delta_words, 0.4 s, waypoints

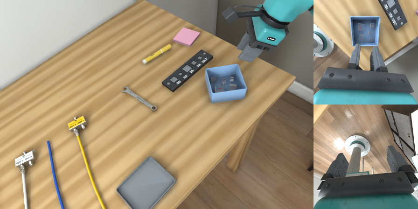R 427 368 331, 0 100 0, 95 0 32, 94. L 167 444 447, -38 93 4, 11 0 99, 26. Camera 596, -12 82 56, 99 15 0

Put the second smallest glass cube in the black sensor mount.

L left 6 down 5 away 4 tipleft 2 close 9
